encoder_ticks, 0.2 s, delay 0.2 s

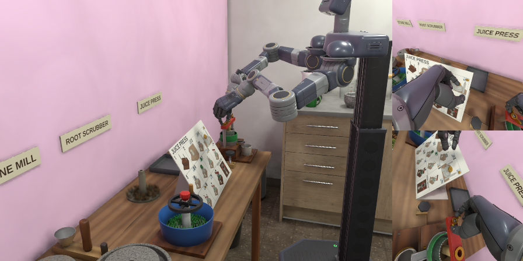R joints 40 93 -112 88 89 -31 8, 549 -110 213, 0 0 -100, 74 68 0, 11, tips 13 28 125, 16 65 126, 7 43 74, -10 40 66, -22 39 60. L joints 38 74 -87 108 32 -77 114, 550 74 304, 29 -46 -84, -85 -53 0, 15, tips 15 -26 125, 15 -68 126, 6 -44 74, -10 -40 66, -21 -39 60. Torso joints 689. Base. Camera 400 1637 725, 16 -94 -30, -99 -16 -4
2499,3111,774,3053,3061,1692,2140,11,13,28,125,16,65,126,7,43,74,-10,40,66,-22,39,60,2483,2888,1061,3279,2412,1171,3344,15,15,-26,125,15,-68,126,6,-44,74,-10,-40,66,-21,-39,60,689,0,0,2048

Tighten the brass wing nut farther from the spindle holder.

2465,3146,742,3114,2783,1640,2622,9,16,30,124,15,65,126,7,43,74,-10,40,66,-21,39,60,2482,2889,1062,3279,2413,1171,3344,15,15,-25,125,15,-68,126,6,-44,73,-10,-41,65,-21,-39,60,689,0,0,2048
